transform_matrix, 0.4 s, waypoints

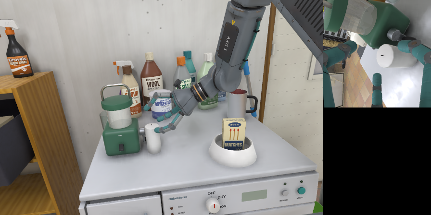R 557 267 955, 15 85 -50, -8 -49 -87, 74, tips 0 -45 146, 40 23 147, -39 23 146. Camera -54 287 1229, 93 -7 -36, -10 -99 -8
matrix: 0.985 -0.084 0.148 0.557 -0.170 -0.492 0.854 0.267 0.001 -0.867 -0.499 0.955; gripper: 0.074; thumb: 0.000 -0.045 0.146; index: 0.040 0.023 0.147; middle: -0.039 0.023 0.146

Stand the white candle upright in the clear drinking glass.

matrix: 0.985 -0.086 0.149 0.559 -0.172 -0.492 0.854 0.287 0.000 -0.867 -0.499 0.943; gripper: 0.040; thumb: 0.000 -0.027 0.146; index: 0.023 0.014 0.147; middle: -0.024 0.013 0.147
